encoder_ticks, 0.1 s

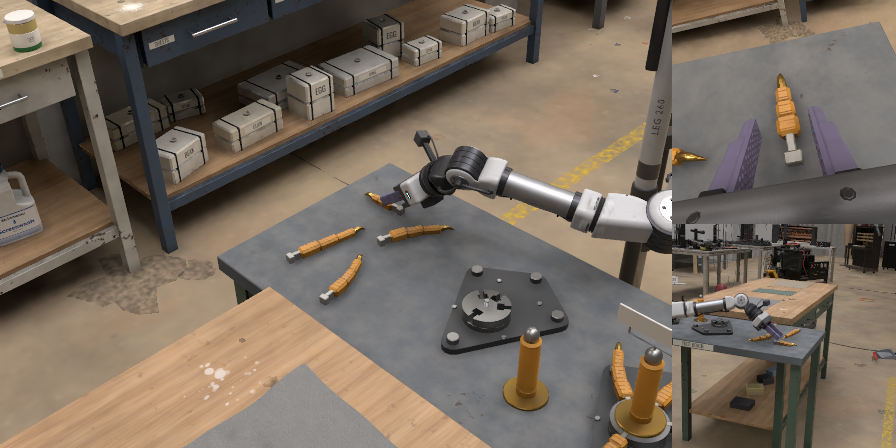R joints 8 68 77 87 93 51 26, 543 -602 903, -27 -75 -60, -94 34 0, 42. Torso joints 632. Base. Camera 1889 -35 1875, -72 -38 -58, -43 90 -6
2134,2817,2922,3037,3104,2634,2341,42,632,0,0,2048

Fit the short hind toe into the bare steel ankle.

2157,2806,2931,3012,3118,2611,2343,42,632,0,0,2048
